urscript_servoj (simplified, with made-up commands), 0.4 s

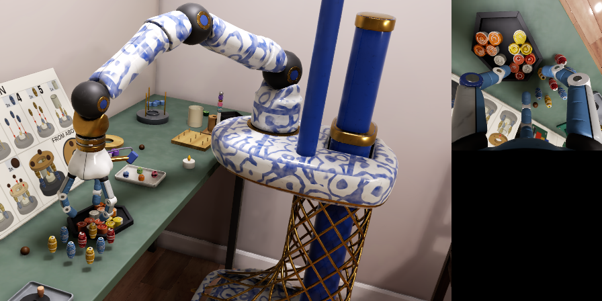R joints -51 62 24 62 -25 61 -29, 339 534 847, 1 -1 -100, -26 97 -2, 59, tips 0 -39 146, 32 18 146, -32 17 146. Torso joints 538. Base. Camera -180 1346 1405, 25 -89 -39, -95 -31 10
servoj([-0.8925, 1.0791, 0.4146, 1.0806, -0.4397, 1.0689, -0.5113])
rq_move(149)
set_thumb([0.000, -0.039, 0.146])
set_index([0.032, 0.018, 0.146])
set_middle([-0.032, 0.017, 0.146])
set_torso([0.538])
set_base([0.000, 0.000, 0.0000])

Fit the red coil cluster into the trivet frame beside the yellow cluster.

servoj([-0.8917, 1.0670, 0.4183, 1.0733, -0.4342, 1.0904, -0.5152])
rq_move(150)
set_thumb([0.000, -0.038, 0.146])
set_index([0.032, 0.018, 0.147])
set_middle([-0.032, 0.018, 0.146])
set_base([0.000, 0.000, 0.0001])
